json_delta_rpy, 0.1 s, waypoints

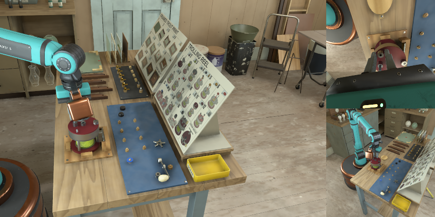R 422 -367 113, 0 0 -100, 96 -27 0, 24. Camera 113 -1252 742, 53 65 -54, 80 -60 6

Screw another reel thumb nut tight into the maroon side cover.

{"arm": {"position": {"x": 0.5, "y": 0.3, "z": 0.8}, "rotation": {"roll": 0.1, "pitch": 0.0, "yaw": 35.5}}}
